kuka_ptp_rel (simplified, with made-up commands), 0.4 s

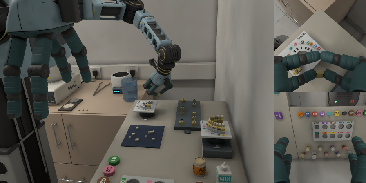R joints 20 107 -2 124 -66 96 122, 341 -359 375, 0 0 -100, 0 100 0, 112, tips 19 -66 131, 19 66 131, -19 66 131, -19 -66 131. L joints 84 53 -116 102 -98 91 96, 360 328 94, -35 37 -86, 72 69 1, 0, tips 19 6 109, 19 -7 108, -19 -14 109, -19 14 109. Torso joints 831. Base. Camera 541 -655 489, -24 90 -36, 97 23 -8

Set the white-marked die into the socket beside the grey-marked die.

R: PTP_REL {A1 -0.08, A2 0.00, A3 0.05, A4 -0.03, A5 -0.01, A6 -0.01, A7 -0.02}
L: PTP_REL {A1 -2.77, A2 3.65, A3 1.54, A4 5.76, A5 4.53, A6 -2.62, A7 17.49}
L: GRIP(0.1)
